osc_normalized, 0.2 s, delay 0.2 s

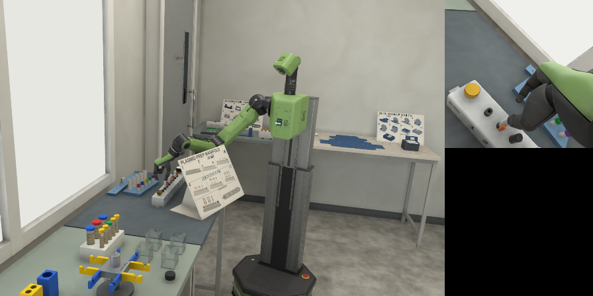R 595 -465 114, 0 0 -100, 57 -82 0, 14, tips 16 26 125, 15 67 126, 7 43 74, -10 40 66. Base. Camera 2179 707 803, -86 -45 -25, -47 88 6

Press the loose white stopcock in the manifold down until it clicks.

[-0.010, -0.010, -0.041, -0.003, 0.005, 0.000, 0.71, 0.000, 0.000, 0.000, 0.000, 0.000, 0.000, 0.000, 0.000, 0.000, 0.000, 0.000, 0.000, 0.000, 0.000, 0.000]
